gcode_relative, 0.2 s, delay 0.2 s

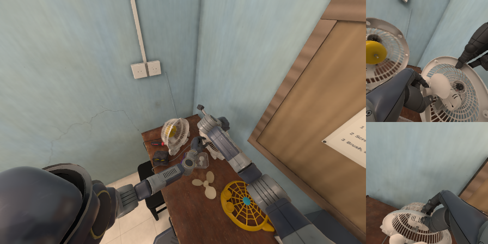R 645 -10 255, 37 11 -92, 67 -72 18, 1, tips 14 36 124, 24 50 125, 7 52 123, -10 43 56, -22 41 51. L 610 31 143, 67 -65 -37, -73 -67 -14, 6, tips 15 -34 123, 16 -65 125, 7 -45 63, -10 -43 56, -22 -42 50. Camera 108 27 780, 68 22 -69, 31 -95 0

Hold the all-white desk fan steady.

T1 G91 G1 X0.2 Y0.3 Z3.2 A0.0 B0.0 C0.0 S4.3
T1 M100 (thumb) -2.3 -15.5 4.1
T1 M100 (index) 2.5 8.7 2.4
T1 M100 (middle) 0.7 7.2 2.1
T2 G91 G1 X-16.6 Y14.8 Z5.5 A2.5 B2.0 C-0.5 S0.0
